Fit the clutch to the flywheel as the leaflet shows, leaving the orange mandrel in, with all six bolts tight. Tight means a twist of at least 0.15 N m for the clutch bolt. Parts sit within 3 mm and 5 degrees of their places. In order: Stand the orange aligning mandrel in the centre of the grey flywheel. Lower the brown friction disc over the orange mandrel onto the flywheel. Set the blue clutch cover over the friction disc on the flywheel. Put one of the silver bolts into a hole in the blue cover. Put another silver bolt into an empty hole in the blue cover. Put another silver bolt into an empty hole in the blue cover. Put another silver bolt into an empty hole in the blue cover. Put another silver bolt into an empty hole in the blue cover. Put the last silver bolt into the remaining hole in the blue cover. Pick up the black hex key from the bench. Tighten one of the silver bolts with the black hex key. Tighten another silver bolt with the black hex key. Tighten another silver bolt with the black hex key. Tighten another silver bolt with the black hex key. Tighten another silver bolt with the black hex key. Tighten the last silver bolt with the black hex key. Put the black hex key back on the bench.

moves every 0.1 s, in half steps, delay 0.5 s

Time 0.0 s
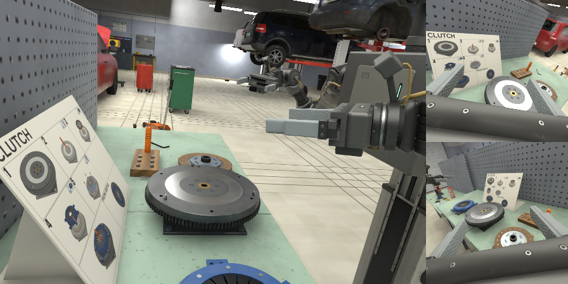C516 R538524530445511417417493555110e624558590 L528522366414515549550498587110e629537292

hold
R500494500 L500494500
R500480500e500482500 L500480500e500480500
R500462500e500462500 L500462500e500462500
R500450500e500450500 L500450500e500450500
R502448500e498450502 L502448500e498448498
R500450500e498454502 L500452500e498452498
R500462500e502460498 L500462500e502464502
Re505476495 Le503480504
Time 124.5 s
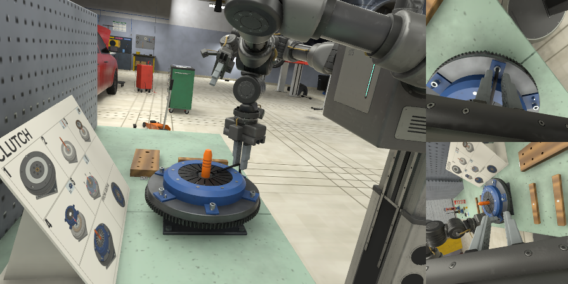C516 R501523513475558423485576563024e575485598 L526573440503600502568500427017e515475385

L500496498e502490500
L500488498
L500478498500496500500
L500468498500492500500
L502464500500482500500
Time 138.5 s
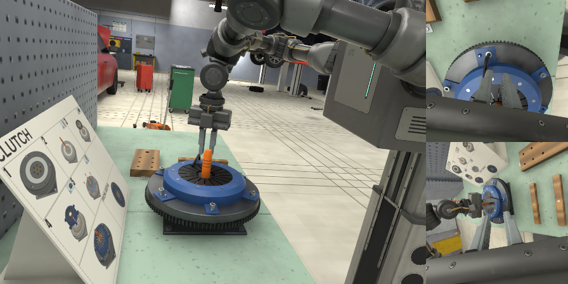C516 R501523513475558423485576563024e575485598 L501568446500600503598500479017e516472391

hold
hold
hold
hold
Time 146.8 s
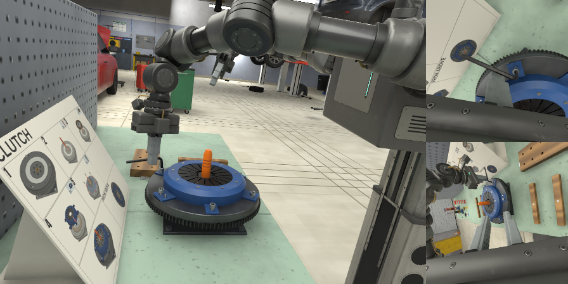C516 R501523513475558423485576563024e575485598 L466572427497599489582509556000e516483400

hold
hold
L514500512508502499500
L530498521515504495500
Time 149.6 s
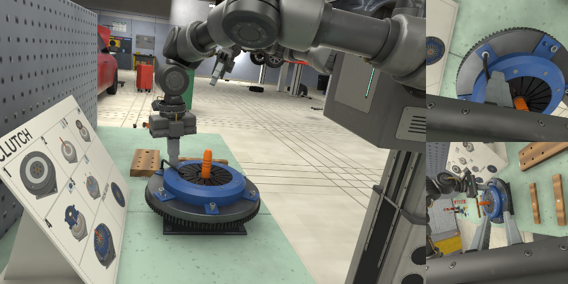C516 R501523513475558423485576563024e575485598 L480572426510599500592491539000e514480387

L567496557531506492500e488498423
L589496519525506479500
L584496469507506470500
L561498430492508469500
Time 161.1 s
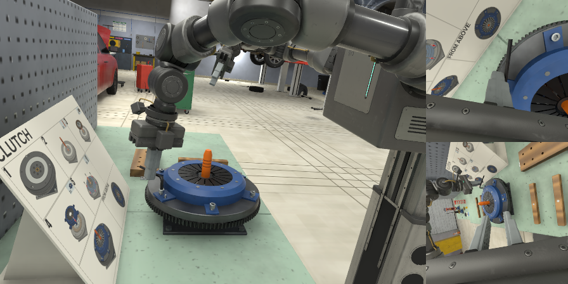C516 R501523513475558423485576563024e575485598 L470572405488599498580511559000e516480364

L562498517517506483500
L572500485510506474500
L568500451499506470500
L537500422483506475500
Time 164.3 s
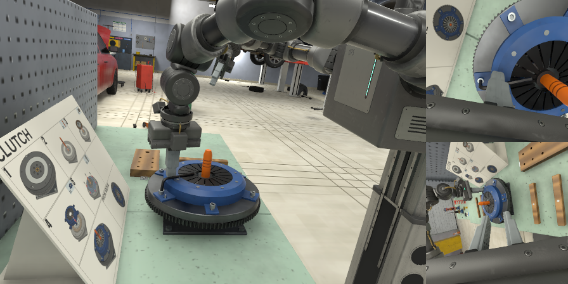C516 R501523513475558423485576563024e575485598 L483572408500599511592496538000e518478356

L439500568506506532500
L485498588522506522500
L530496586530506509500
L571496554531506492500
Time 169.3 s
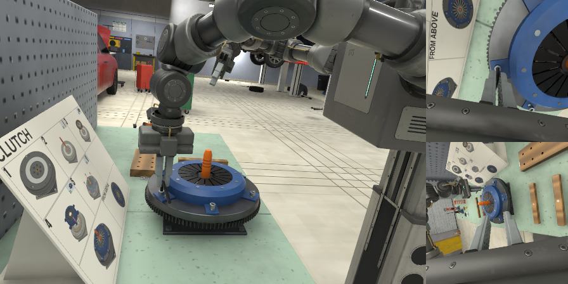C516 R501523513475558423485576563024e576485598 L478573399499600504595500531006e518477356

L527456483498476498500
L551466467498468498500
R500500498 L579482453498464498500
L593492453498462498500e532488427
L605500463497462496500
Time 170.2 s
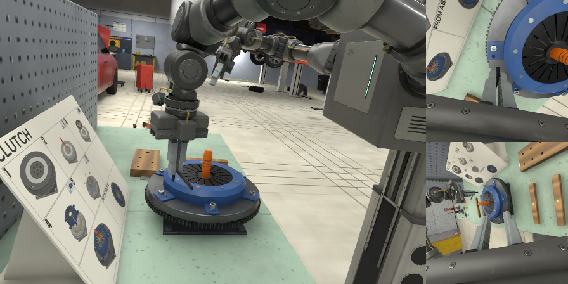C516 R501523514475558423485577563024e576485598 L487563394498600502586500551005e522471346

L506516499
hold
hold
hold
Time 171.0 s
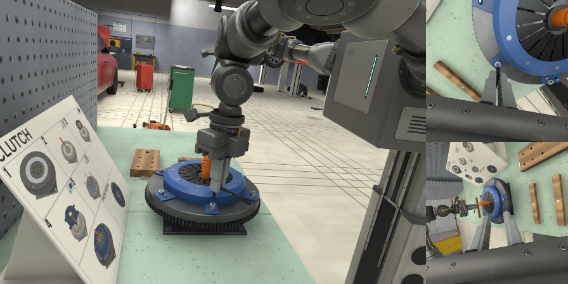C516 R501523513475558423485576563024e575485598 L508567388500600500570500572005e526473336

L500516500
L500516500
L500512500
L500508500
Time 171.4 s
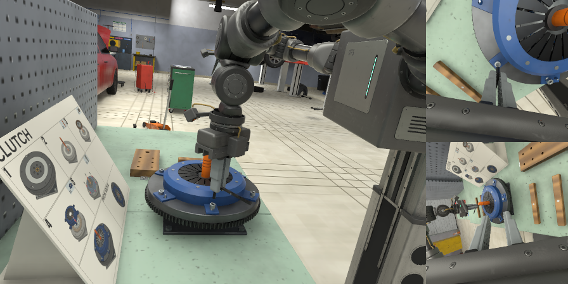C516 R501523513475558423485576563024e575485598 L508567389500600500570500572005e526473336

L500508500
L500508500
L502508500
L500506500
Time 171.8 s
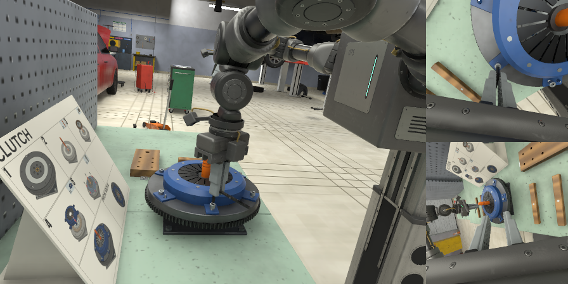C516 R501523513475558423485576563024e575485598 L508570389500600500570500572005e526475336

hold
hold
hold
hold
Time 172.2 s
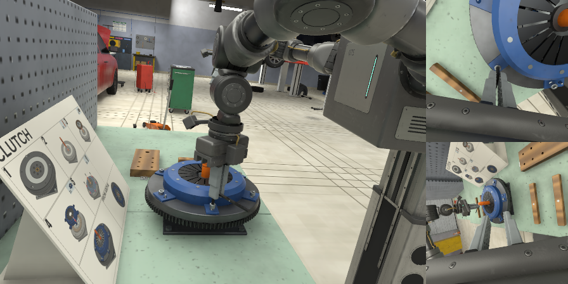C516 R501523513475558423485576563024e575485598 L508572389500600500570500572005e525476337

L500502500
hold
hold
L500502500500500500510
L500502500500500500507
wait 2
L493500507
L481498520
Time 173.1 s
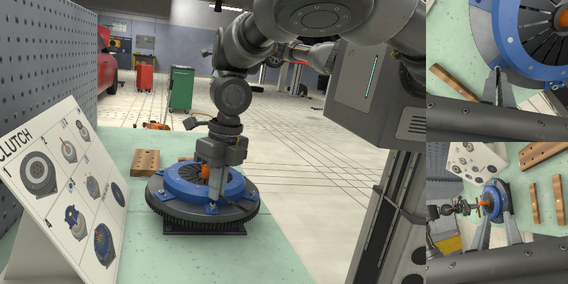C516 R501523513475558423485576563024e575485598 L508572389500600500570501572005e525477337

L471496530
L465496533
L472498527
L486498515
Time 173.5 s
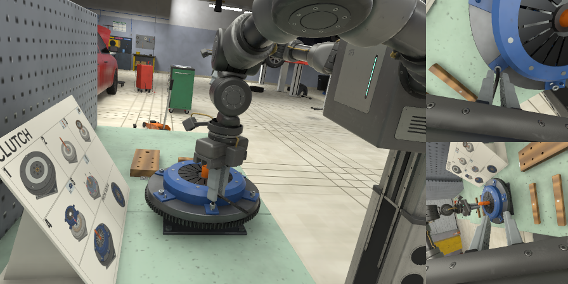C516 R501523513475558423485576563024e575485598 L508572389500600500570501572012e525477337

hold
hold
hold
L523500514513500506488
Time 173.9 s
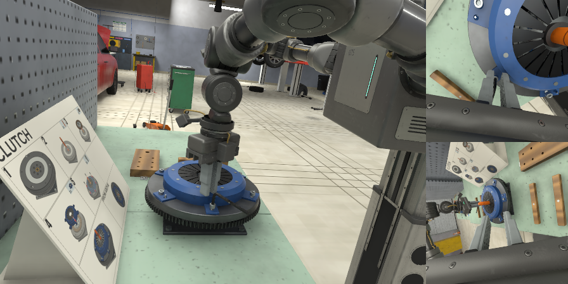C516 R501523513475558423485576563024e575485598 L503572394500600500570500572012e522477342

L549500526522500510500e521510447
L567500508520500500500e526508441
L566500480511500484500e523502457
L548502461500502478500e517502469
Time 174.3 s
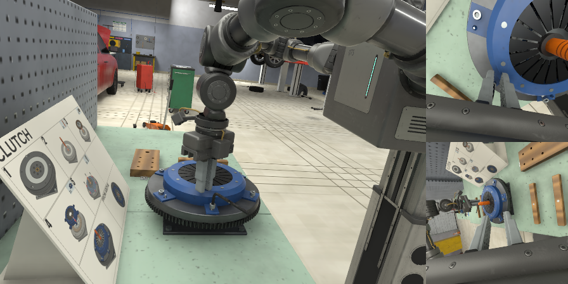C516 R501523513475558423485576563024e575485598 L501572395500600500570500572012e522477344

L526504455492504479500e509496484
L509504458489506486500e503496495
L499502462488506490500
L491500461485506495500
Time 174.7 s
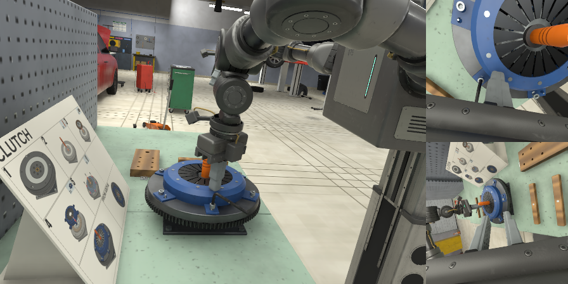C516 R501523513475558423485577563024e575485598 L509572398496599510570495571000e525478337

L479500461482506499500
L463500466481506505500
L451500476482506511500
L442500494485506517500
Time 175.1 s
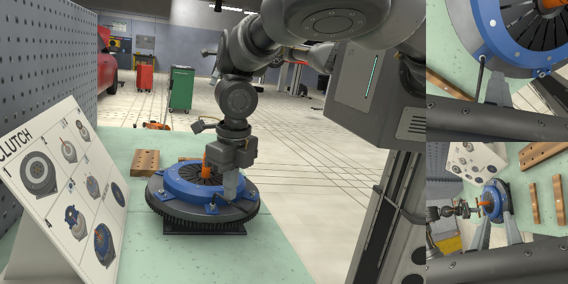C516 R501523513475558423485576563024e575485598 L516572390510599507570488570000e527478333

L443500510489506520500
L452498529498506523500
L463498543506506523500
L481498554514506520500
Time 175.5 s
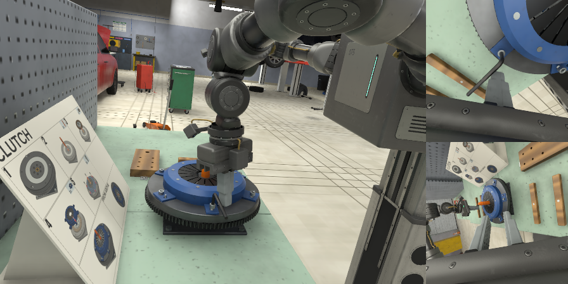C516 R501523513475558423485576563024e575485598 L512572383511599496573495568000e526476336

L496498556517506513500
L505498538514504508500
hold
hold
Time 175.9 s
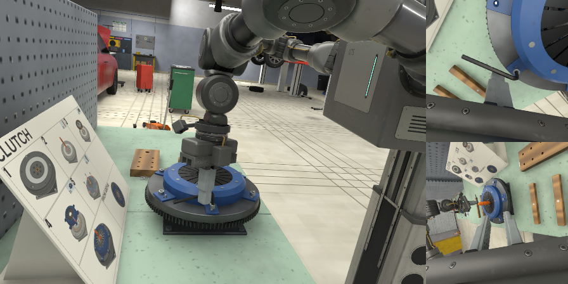C516 R501523513475558423485576563024e575485598 L501572384498599488575509565000e523475343

hold
L510500512508502499500
L525500526514504498500e507502482
L546500528519506491500e510506478
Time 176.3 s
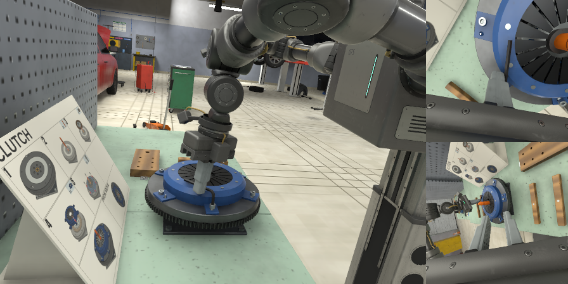C516 R501523513475558423485576563024e575485598 L499572394488599497577511563000e522476343

L562498519517508483500e513508471
L575500489510506474500e519504458
L571502455499506470500
L539502424485506474500
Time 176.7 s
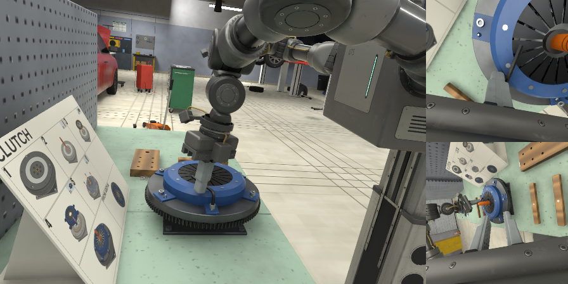C516 R501523513475558423485576563024e575485598 L500572395487599500577510563000e523477342

L498502411474506482500
L450502426469506499500
L417500458472506515500
L408498508485506527500
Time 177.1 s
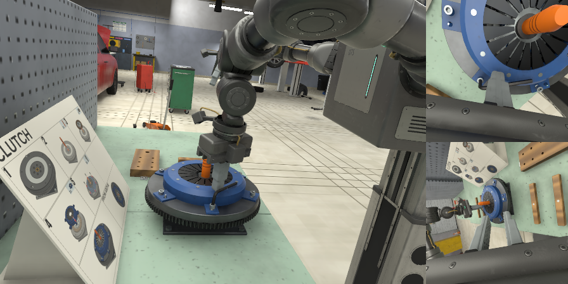C516 R501523513475558423485576563024e575485598 L511572398498599510580495560000e525478336

L424498552497506531500
L464498584515506528500e487500529
L508498592527506517500
L553496572533506500500
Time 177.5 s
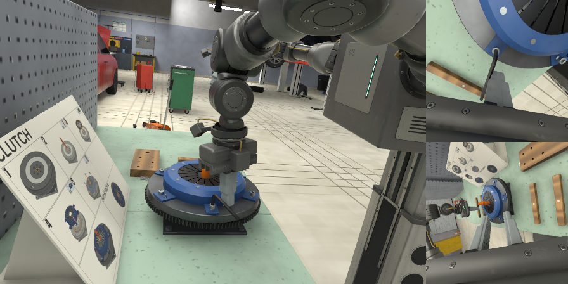C516 R501523513475558423485576563024e575485598 L513572382510599497581494558000e526476335

L584498536527506483500
L589500486513506473500
L575502444498508468500
L534502415483506475500
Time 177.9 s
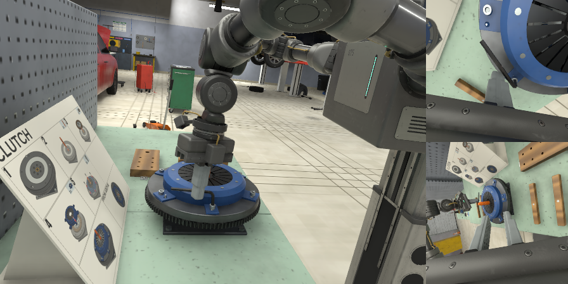C516 R501523513475558423485576563024e575485598 L498572389492599493583511554000e522475344

L488502411473506485500e501478506
L443502433470506501500
L415500468473506517500
L412498518487506529500
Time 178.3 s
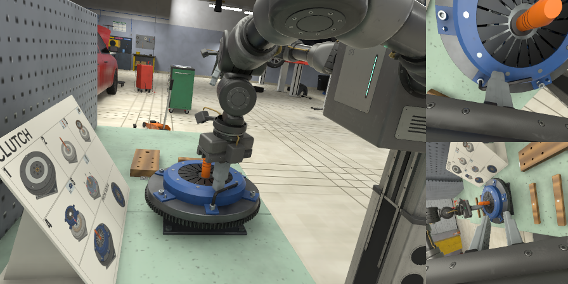C516 R501523513475558423485576563024e575485598 L511572398499599510585496552000e525478337

L429496557502506532500
L472498584519506525500
L518498590529506513500
L563498566532506496500
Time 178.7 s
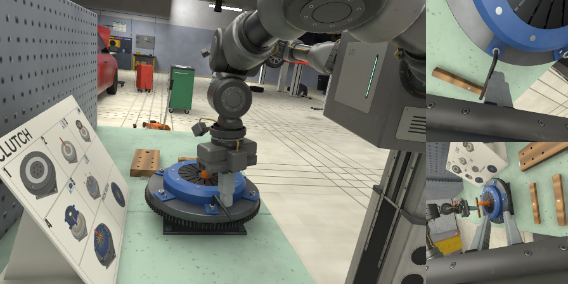C516 R501523513475558423485576563024e575485598 L511572382510599496587494549000e526475336

L586498529525506481500e520510452
L587500476511506472500e525502449
L568502437496508468500e523496457
L525502412482506477500e513486483
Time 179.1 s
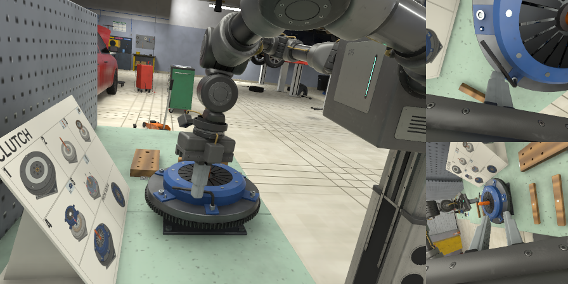C516 R501523513475558423485576563024e575485598 L498572390491599494588511546000e522475344

L480502410472506489500e498482513
L434502439468506506500
L411500477475506519500
L414498528489506528500
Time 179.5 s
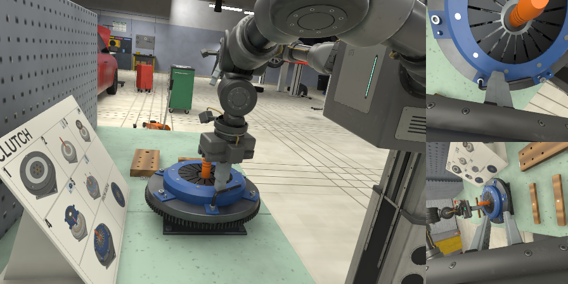C516 R501523513475558423485576563024e575485598 L512572397500599510590496543000e525477336

L434496565506506532500
L481498589521506525500
L528498586530506511500
L570500563531506492500
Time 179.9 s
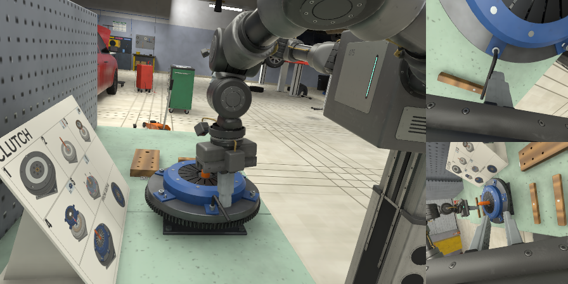C516 R501523513475558423485576563024e575485598 L511572381509599495592494540000e526474336

L589500523523506480500e520510454
L584500471509506470500
L563502434495506470500
L526502428486504490500
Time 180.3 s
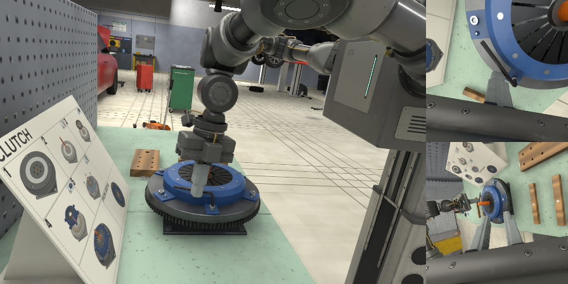C516 R501523513475558423485576563024e575485598 L498572391490599495592511537000e522474344

L494504442482502511500
L477502461486500515500
L475502472493500507500
L473500474
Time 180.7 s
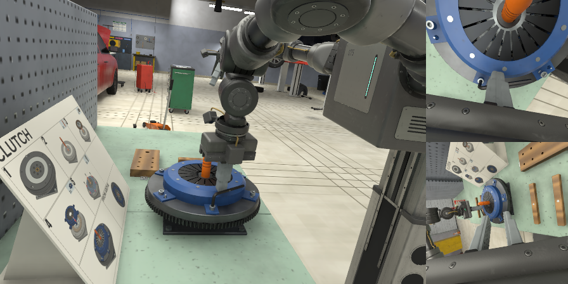C516 R501523514475558423485577563024e575485598 L513572397501599510594496533000e526476336

L473500476
L480500479
L485500482
hold
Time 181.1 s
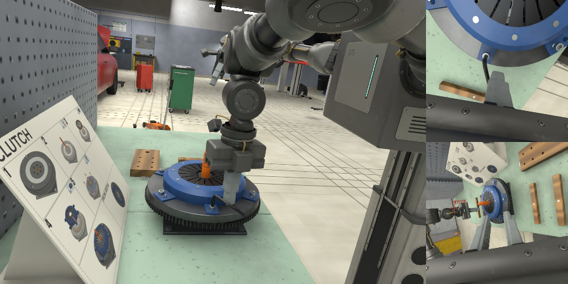C516 R501523513475558423485576563024e575485598 L515573386501600501595499532000e528475333

hold
hold
L509496496496498503517
L526490510
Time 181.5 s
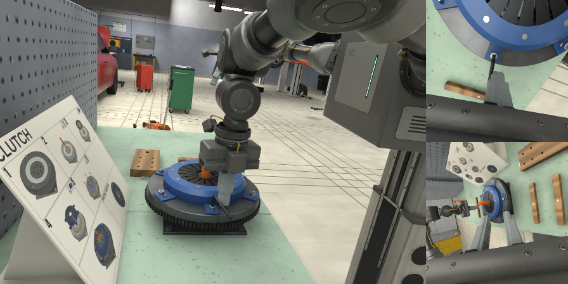C516 R502523514475558423485577562024e576485598 L512573384501600502595498531000e528476331

L521480517499494504500
L502474520503492504500
L471480517505490503500
L454496514504490501500e494498511
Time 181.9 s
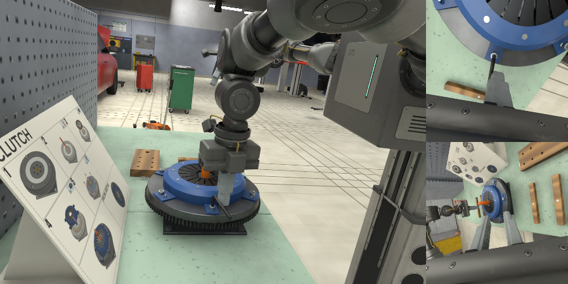C516 R502523514475558423485577562024e576485598 L512573384501600502595498531000e529476331

R500500500 L459514509e490508512
L478522504e492510510
R500500498 L494524501
L500520500500498502500
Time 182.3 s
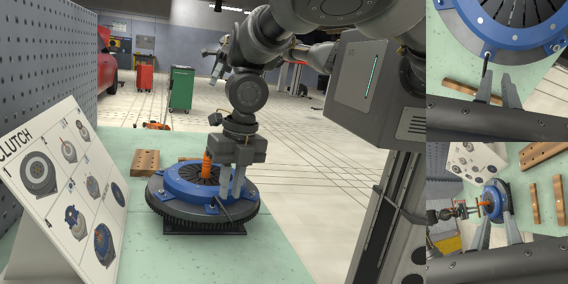C516 R501523513476558423485576563024e575485598 L514569387499600502594500535017e528473332

L502512502
L502506500
hold
hold
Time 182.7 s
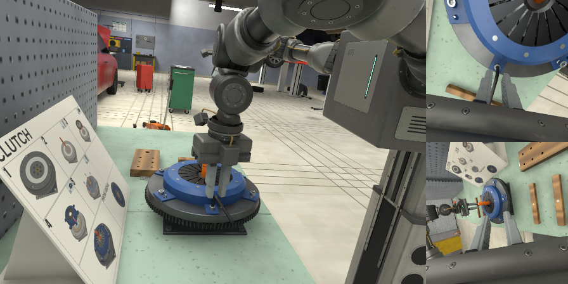C516 R501523513475558423485576563024e576485598 L508571388499600503592500539017e527474335

hold
L500498500500500500483
hold
L500500500
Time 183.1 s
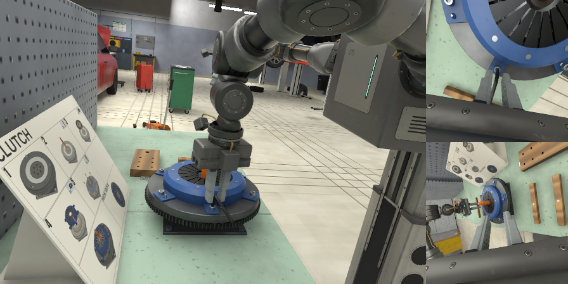C516 R501523513475558423485576563024e575485598 L508574389498600503592500539017e526476335

hold
L500496500
L500490500
L500476500
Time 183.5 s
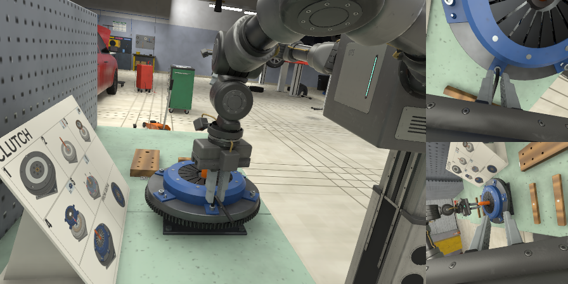C516 R501523513475558423485576563024e575485598 L508573389498600503592500539007e526476335

L500458500500496500500
L518454507498488498500
L544462521498482498500
L572474538498478498500
L584486552498476498500e482480548
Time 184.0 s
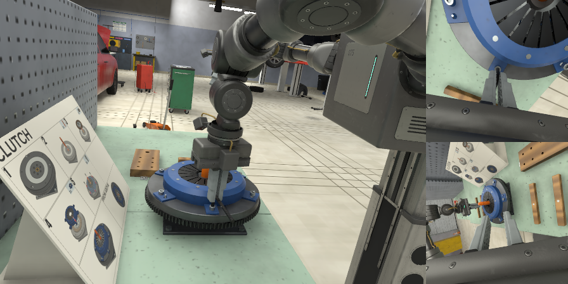C516 R501523513475558423485576563024e575485598 L508573388498600503592500539005e526476335

L585496566497474496500
L577500576497476496500
L559508569497480496500
L537522546498486498500
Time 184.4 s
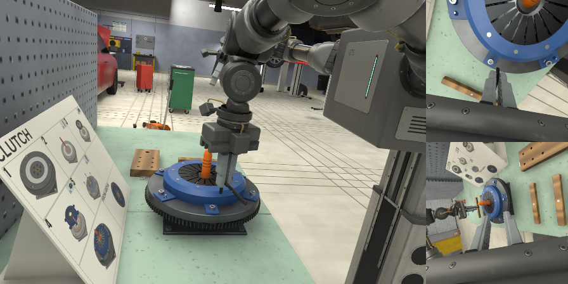C516 R501523513475558423485576563024e575485598 L513564391498600503588500547005e527471335

L518528521
L505520505
L502510500
hold
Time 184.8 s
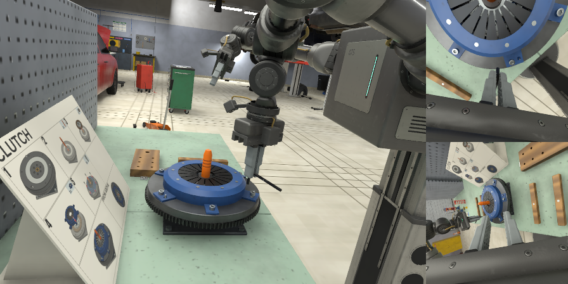C516 R501523513475558423485576563024e575485598 L529563404499600500579500561005e522468348

L500500500
hold
hold
hold
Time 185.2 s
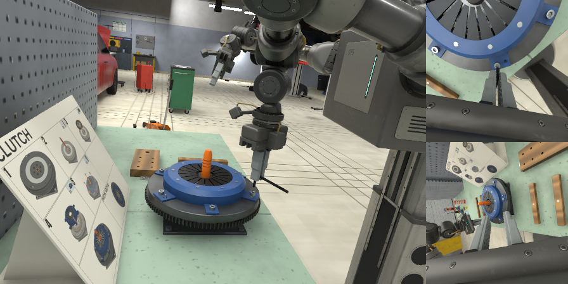C516 R501523513475558423485576563024e575485598 L532568409500600500576500565005e519471357

hold
L500506500500496500500
L500514500
L502516500500496500500
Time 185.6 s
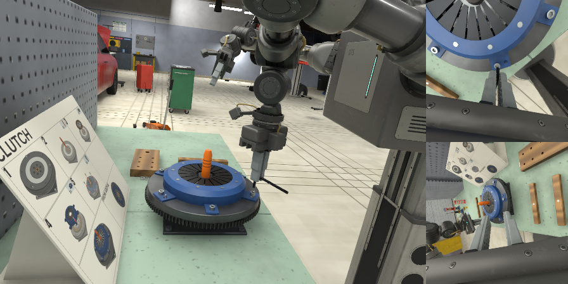C516 R501523513475558423485576563024e575485598 L532568409500600500576501565005e519471357

L502512498
L500508498
L500508500
L500508500
